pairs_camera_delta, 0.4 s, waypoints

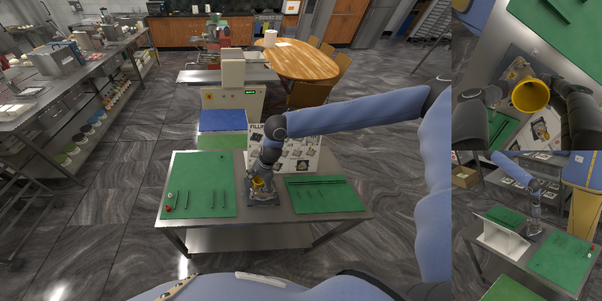R 159 166 802, -4 62 78, -53 -68 52, 42, tips 0 -33 176, 15 31 178, -15 32 178. Base. Camera 806, 0 -68 -73

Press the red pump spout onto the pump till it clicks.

position x=+0 y=+0 z=-2 grip=+21 thumb thumb_x=+0 thumb_y=-10 thumb_z=+1 index index_x=+0 index_y=+12 index_z=+0 middle middle_x=+0 middle_y=+10 middle_z=+0 | base forward=+0 left=+0 turn_left=+0.0
